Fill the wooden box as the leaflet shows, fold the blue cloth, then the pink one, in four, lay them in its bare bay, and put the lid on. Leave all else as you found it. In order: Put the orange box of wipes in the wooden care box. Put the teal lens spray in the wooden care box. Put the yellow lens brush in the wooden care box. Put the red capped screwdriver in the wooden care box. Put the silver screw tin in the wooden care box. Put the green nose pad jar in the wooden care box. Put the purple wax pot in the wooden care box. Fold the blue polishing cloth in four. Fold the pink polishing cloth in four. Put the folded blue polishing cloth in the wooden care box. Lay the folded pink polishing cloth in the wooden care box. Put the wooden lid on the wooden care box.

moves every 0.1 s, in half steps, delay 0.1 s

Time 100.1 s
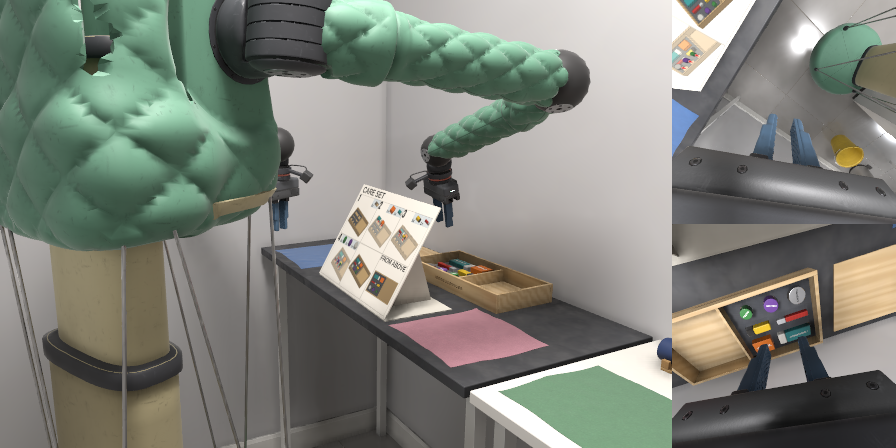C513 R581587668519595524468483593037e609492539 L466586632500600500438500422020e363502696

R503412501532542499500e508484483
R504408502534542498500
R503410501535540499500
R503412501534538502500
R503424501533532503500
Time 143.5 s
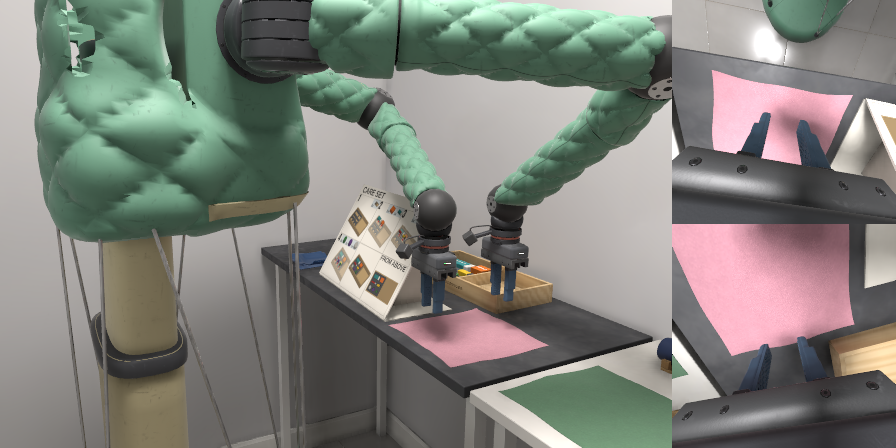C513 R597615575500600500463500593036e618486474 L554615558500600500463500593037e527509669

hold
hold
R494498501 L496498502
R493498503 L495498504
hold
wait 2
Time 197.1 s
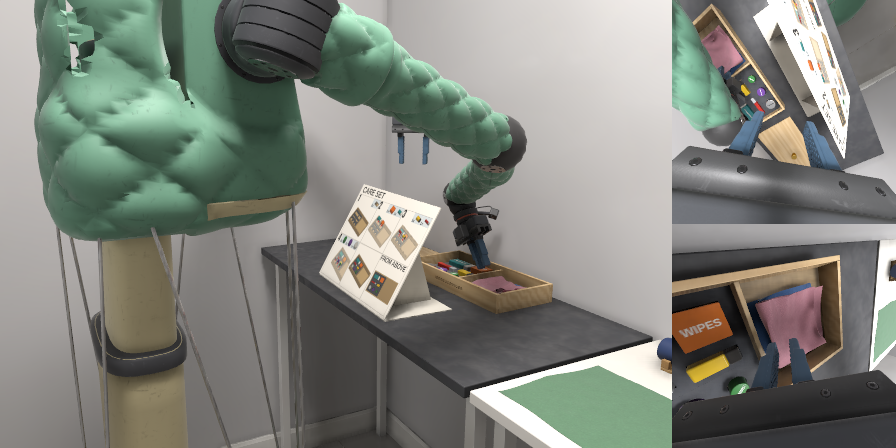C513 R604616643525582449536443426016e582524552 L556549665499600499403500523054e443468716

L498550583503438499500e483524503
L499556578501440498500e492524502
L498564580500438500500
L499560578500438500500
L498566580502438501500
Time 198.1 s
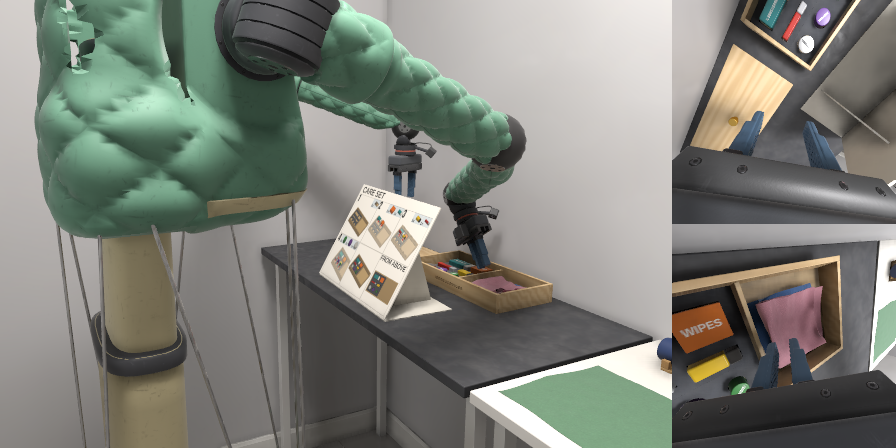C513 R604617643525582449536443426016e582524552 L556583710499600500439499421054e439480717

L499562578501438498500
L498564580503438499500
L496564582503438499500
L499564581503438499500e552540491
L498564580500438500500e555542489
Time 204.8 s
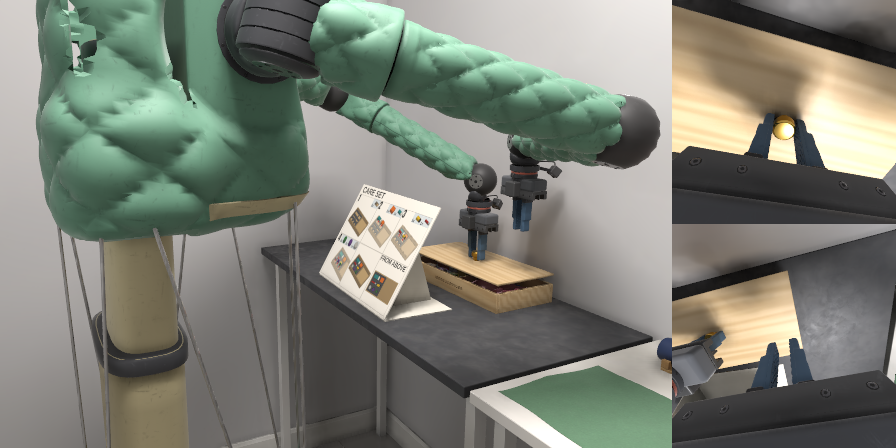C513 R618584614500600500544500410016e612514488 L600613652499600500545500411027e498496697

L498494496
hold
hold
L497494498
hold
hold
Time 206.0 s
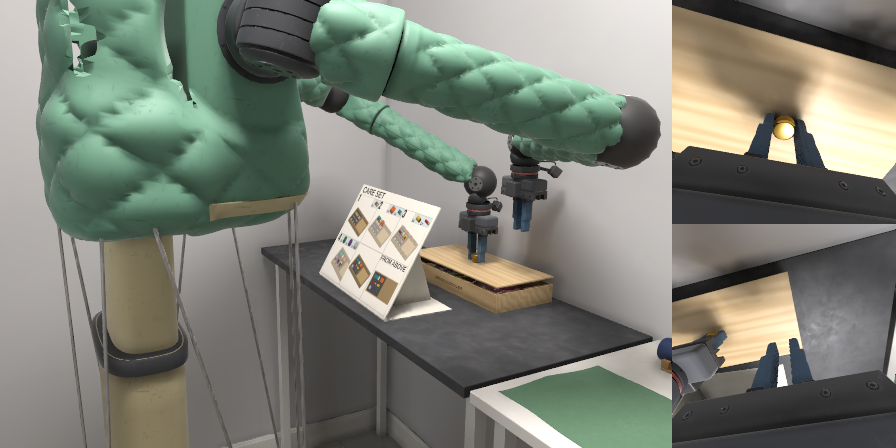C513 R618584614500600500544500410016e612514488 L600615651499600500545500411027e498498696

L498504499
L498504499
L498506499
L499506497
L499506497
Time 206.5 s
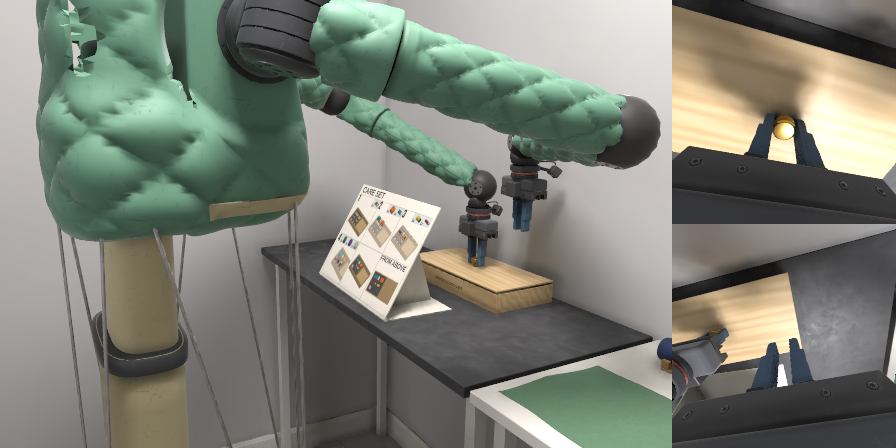C513 R618584614500600500544500410016e612514488 L600618652499600500544500410027e498500696

L498504496
hold
hold
L499494497
hold
hold
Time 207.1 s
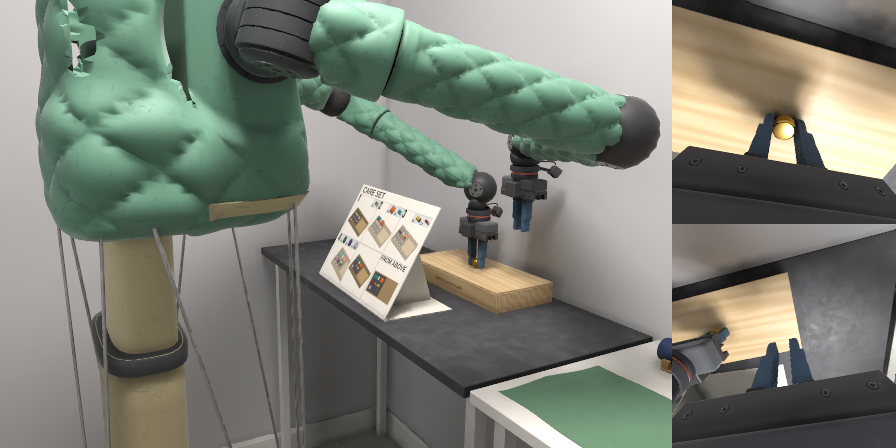C513 R618585614500600500544500410016e612514488 L601618652499600500545500411027e499500695

hold
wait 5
L498496496500500500523
hold
hold
hold
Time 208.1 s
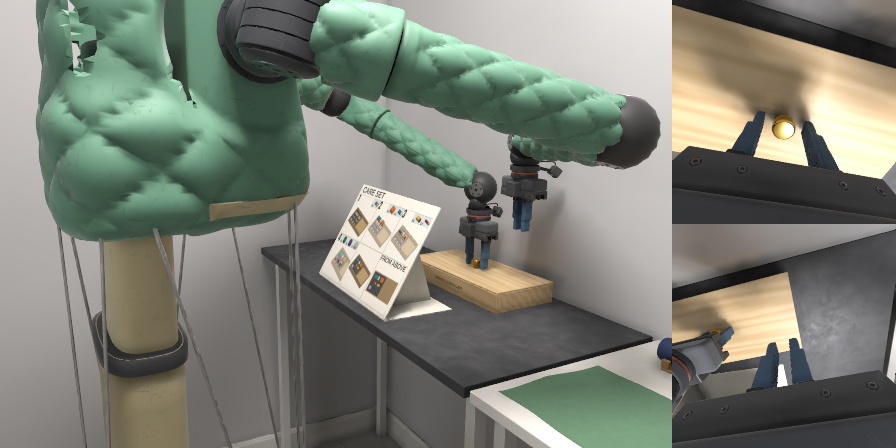C513 R618584614500600500544500410016e612514488 L601618651499600500545500411050e499500695

R499498497500500500540 L498494499
R499498497500500500540 L498488499
R498496496500500500540 L499474497
R498496496500500500540 L498448496
R498496496500500500540 L498424496500500500540e502472504
R498496496500500500540 L499406497e504460505
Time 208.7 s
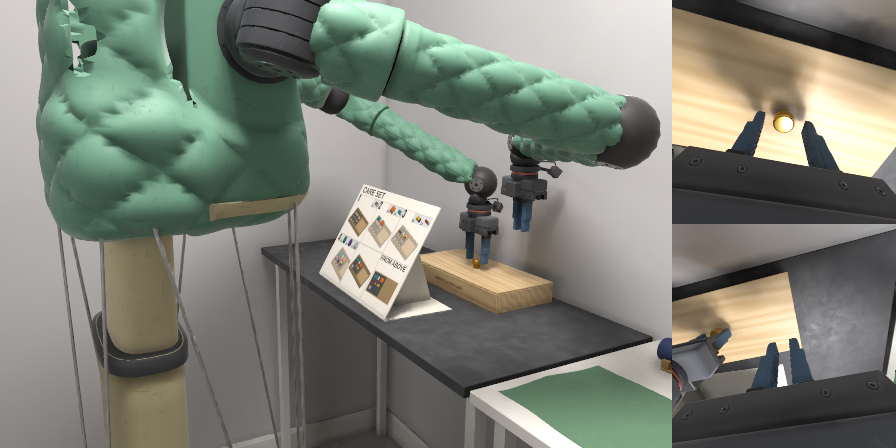C513 R618585614500600500544500410031e612514488 L600611652499600500545500411050e496495698

R498496496500500500540 L499400497e501460506
R499496497500500500530 L499408497e499466504
L499426497
L499450497
L498470496
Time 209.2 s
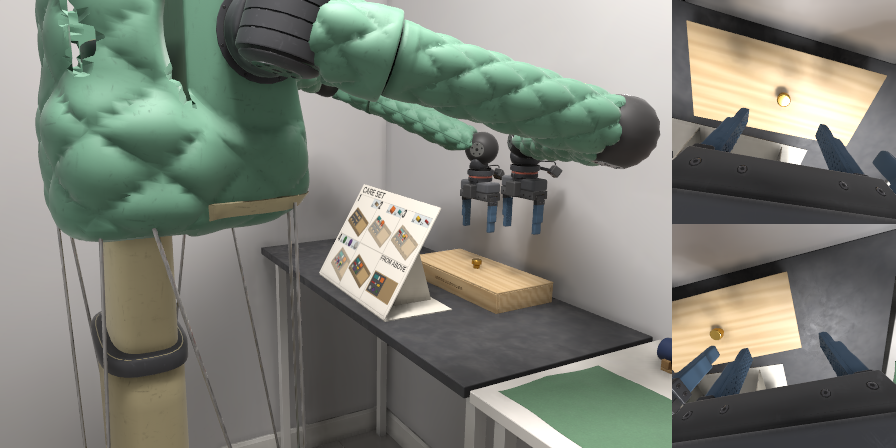C513 R618584614500600500544500410090e612514488 L601589651500600500545500410090e493485701

hold
hold
hold
hold
hold
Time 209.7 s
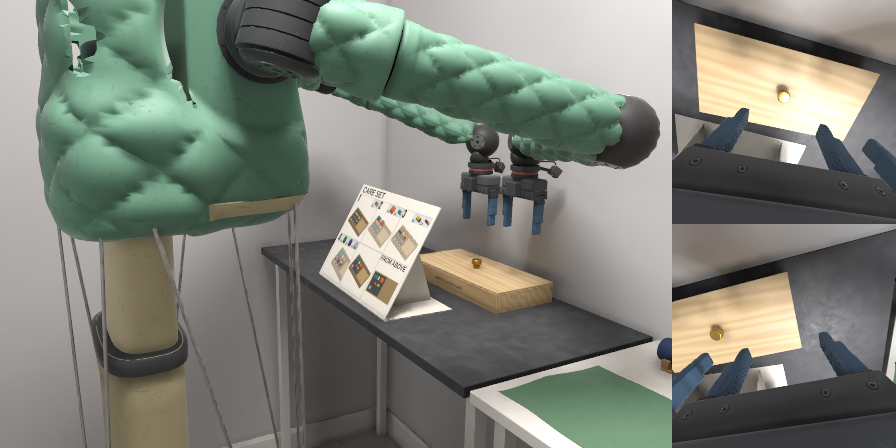C513 R618584614500600500544500410090e612514488 L600587651499600499545500410090e493484701

hold
hold
hold
hold
hold
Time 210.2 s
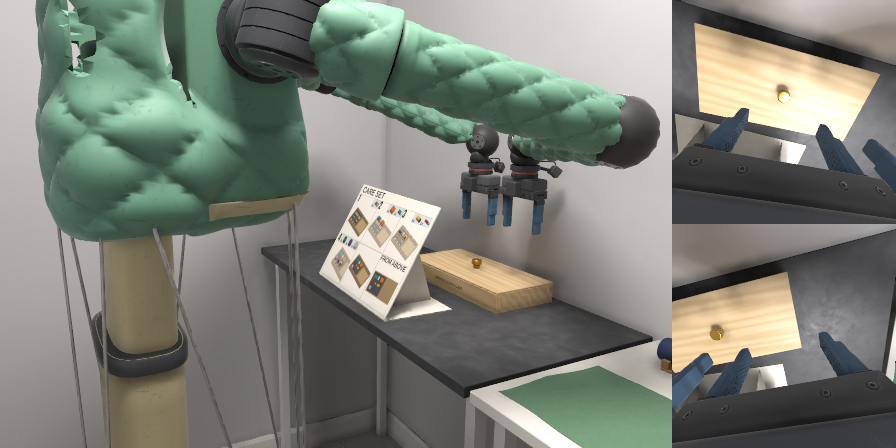C513 R618584614500600500544500410090e612514488 L600587651499600499545500410090e493484701

done
